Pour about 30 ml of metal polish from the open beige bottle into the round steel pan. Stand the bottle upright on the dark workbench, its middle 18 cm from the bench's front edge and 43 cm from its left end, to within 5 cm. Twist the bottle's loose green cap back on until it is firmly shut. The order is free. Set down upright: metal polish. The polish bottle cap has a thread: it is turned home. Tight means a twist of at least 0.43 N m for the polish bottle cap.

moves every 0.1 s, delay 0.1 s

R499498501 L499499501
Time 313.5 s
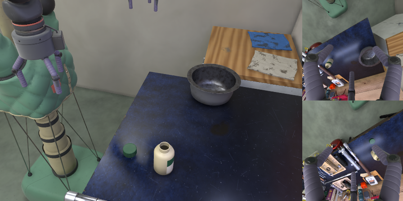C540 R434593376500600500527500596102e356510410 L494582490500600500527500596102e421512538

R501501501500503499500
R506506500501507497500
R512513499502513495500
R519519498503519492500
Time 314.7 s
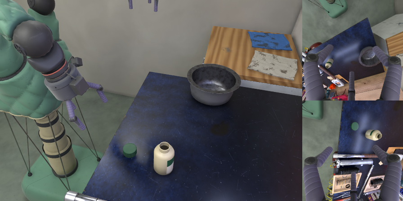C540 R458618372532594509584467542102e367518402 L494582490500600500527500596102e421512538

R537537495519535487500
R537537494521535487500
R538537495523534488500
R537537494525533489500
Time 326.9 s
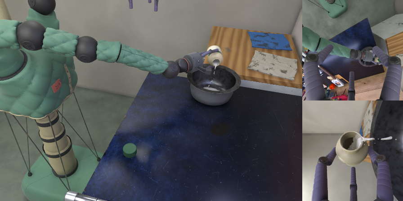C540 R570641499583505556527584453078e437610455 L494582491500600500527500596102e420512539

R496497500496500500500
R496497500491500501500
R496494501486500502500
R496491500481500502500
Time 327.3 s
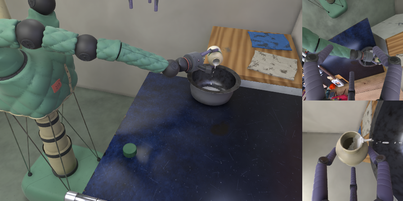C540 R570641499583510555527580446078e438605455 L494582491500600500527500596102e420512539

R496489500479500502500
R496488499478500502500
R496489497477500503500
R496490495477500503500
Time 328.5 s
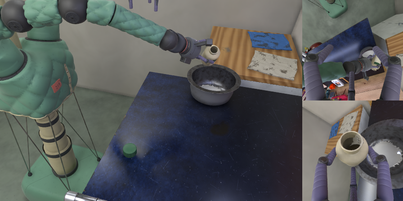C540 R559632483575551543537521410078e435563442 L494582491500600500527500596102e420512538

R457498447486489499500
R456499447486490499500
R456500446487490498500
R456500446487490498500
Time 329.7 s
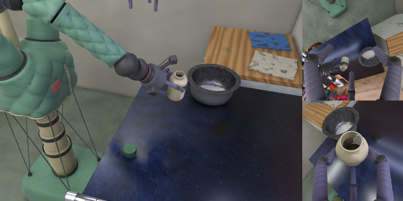C540 R519640430567563539565476428078e411545408 L494582490500600500527500596102e421512538

R472549466490493496500
R473549467490493495500
R476546471492494496500
R480541477494495497500
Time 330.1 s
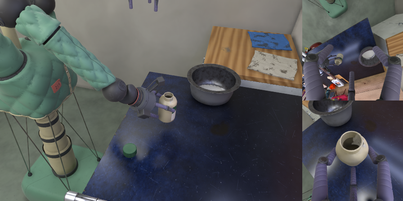C540 R511656419567564538569466436078e409553403 L494582490500600500527500596102e421512538

R487532485496497498500
R493522493
R497514499
R498509501499500500524
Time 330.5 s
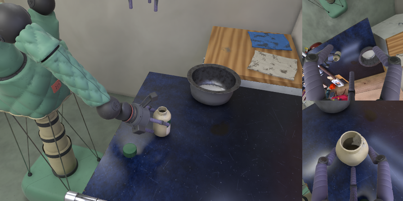C540 R507668414567564538570462440078e409563399 L494582490500600500527500596102e421512538

hold
hold
hold
hold
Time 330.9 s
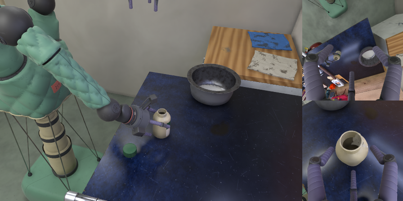C540 R507669414567564537570462440102e409563399 L494582490500600500527500596102e421512538

hold
hold
hold
R492492497
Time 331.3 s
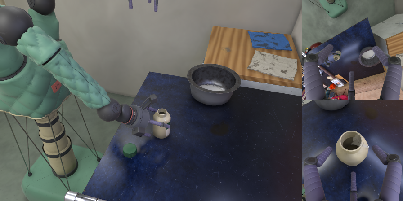C540 R507669414567565537570462440102e409563399 L494582490500600500527500596102e421512538

R483484492
R473473486498499500500
R466468483495496500500
R468471482487489501500
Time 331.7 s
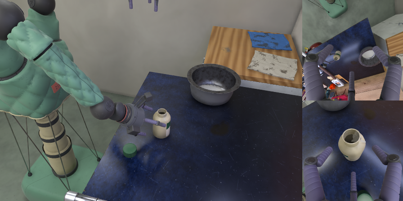C540 R500662410566565537571460442102e402556397 L494582490500600500527500596102e421512538

R474479483478482502500
R481487486471475504500
R486491488468470504500
R488494489468467505500
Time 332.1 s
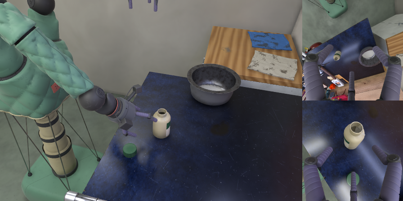C540 R492657404556577531583450475102e399546396 L494582490500600500527500596102e421512538

R488496488470466506500
R488498488471464507500
R487500487473462508478
R487503487474460509500
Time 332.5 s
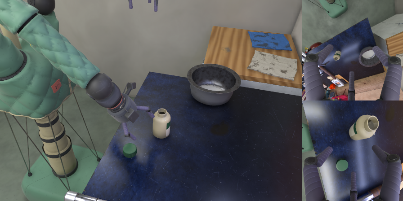C540 R489656401541588524586454523102e401542397 L494582490500600500527500596102e421512538

R487505487476459511500
R486508487478458512500
R486510487480458513500
R487510487483460513500
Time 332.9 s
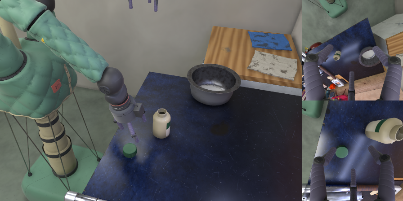C540 R484659395518598511562480576080e406544400 L494582490500600500527500596102e421512538

R489509489487465512500
R491507492491472510500
R493505494494479508500
R495503497496487506500
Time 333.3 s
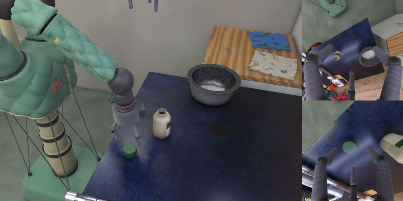C540 R482662392504600503533496594080e410547401 L494582490500600500527500596102e421512538

hold
R498499501499498501500
hold
hold
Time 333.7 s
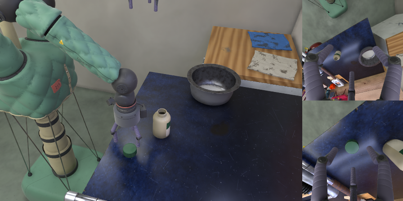C540 R481663391500600500525500597080e411548402 L494582490500600500527500596102e420512538

hold
hold
hold
hold
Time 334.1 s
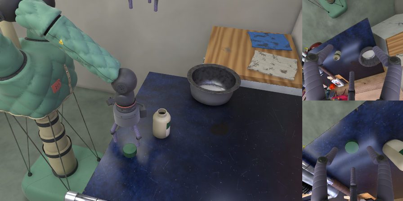C540 R481663391500600500525500597080e411548402 L494582490500600500527500596102e421512538

R499499500
hold
hold
hold
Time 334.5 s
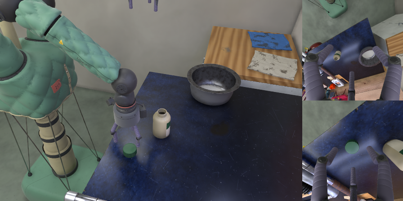C540 R481663391500600500525500597080e411548402 L494582490500600500527500596102e421512538

R499505500500496500500
R499512500500492500500
R498523499500487500500
R499529499500484500500
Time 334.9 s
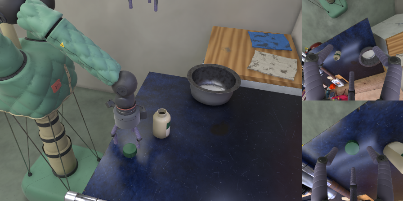C540 R481667391500600500518500598080e413551401 L494582490500600500527500596102e421512538

R499529499500485500500
R499524500500488500500
R499516500500492499500
R499511501500494499500
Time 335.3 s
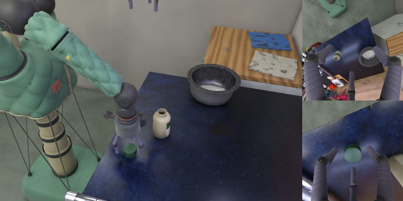C540 R481676391500600500503500600080e415556400 L494582490500600500527500596102e421512538

R499506501
hold
R499499500
R499498500499500500460
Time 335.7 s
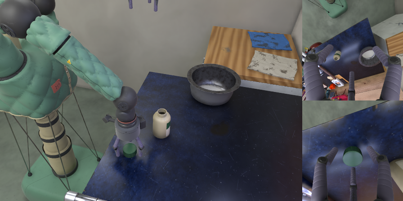C540 R481678391500600501499499600080e416558400 L494582490500600500527500596102e420512538

R499498500499500500460
R499498501500500500460
hold
R499498501500500500460
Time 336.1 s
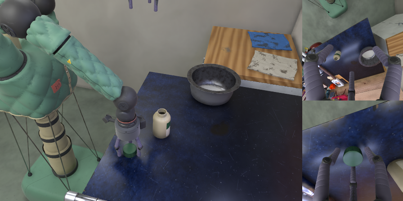C540 R481678391500600500499500600051e416558400 L494582490500600500527500596102e421512538

R499498500500500500460
R499498500500500500490
R499498500500500500490
R499498501500500500490
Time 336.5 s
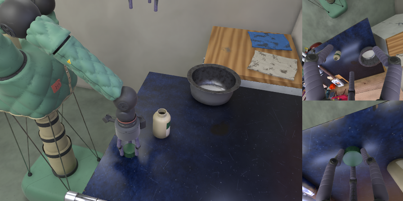C540 R481678390500600500499500600049e416558400 L494582490500600500527500596102e421512538

hold
hold
hold
hold
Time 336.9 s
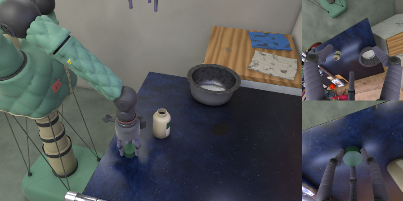C540 R481678391500600500499500600049e416558400 L494582490500600500527500596102e421512538

R499492500500495500500 L500505496498499500495
R500485501500488500500 L502512491495498500500
R501476501500479500500 L504522484492497500500
R503470504500472500500 L506530479489496499500
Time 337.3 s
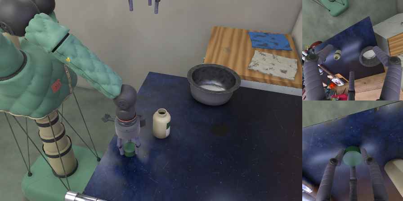C540 R481674391500600500487500599049e415556400 L495586487500600496526504597101e422513538

R507464508500463500500 L508539471485494499500
R512459511500456500500 L509547466482493499500
R515457514500452500500 L510552463481492500500
R516458515500450500500 L511553461480493501500
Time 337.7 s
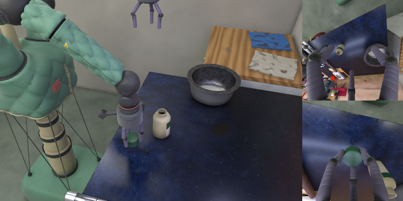C540 R484664393500600500448500586049e414551402 L498599478501598480520519596097e425516537

R517458515500450500500 L512552461480493501500
R517459516500450500500 L511553461480493501500
R520463518500450500500 L511552461480492501500
R523470521500450500500 L510553461480492502500
